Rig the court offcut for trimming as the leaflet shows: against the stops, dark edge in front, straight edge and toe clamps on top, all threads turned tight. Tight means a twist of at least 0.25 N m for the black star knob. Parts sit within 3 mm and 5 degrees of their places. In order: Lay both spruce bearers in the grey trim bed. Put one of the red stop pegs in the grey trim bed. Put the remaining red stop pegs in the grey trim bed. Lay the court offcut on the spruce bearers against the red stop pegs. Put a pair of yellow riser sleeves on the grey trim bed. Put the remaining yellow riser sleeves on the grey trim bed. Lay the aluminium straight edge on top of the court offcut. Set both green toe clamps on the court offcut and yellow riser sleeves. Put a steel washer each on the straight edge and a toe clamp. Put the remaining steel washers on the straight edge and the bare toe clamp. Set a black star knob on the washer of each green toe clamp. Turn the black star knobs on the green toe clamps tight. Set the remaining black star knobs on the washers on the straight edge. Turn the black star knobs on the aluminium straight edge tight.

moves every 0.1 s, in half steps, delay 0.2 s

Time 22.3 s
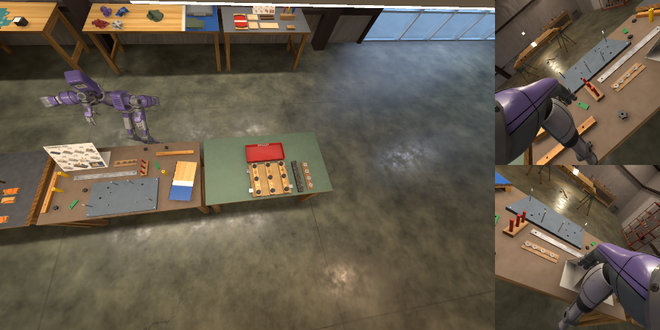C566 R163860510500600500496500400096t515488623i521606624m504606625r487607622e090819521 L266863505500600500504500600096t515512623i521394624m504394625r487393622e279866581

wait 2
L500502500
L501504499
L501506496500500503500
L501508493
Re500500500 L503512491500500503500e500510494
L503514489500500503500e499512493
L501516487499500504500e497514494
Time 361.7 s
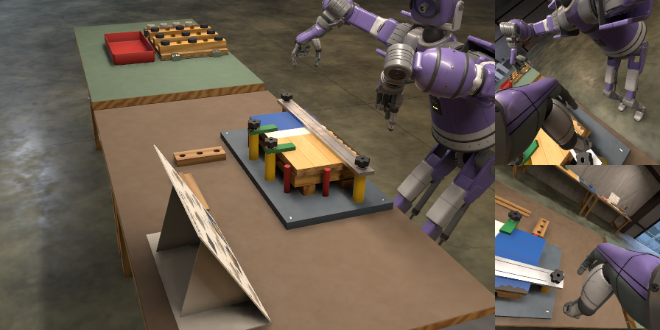C527 R555644725500600500400500502039t515510624i515584625m506544575r490540566e599613797 L599645595500600501490501400039t515491625i515416626m507457574r490460566e663611565

done
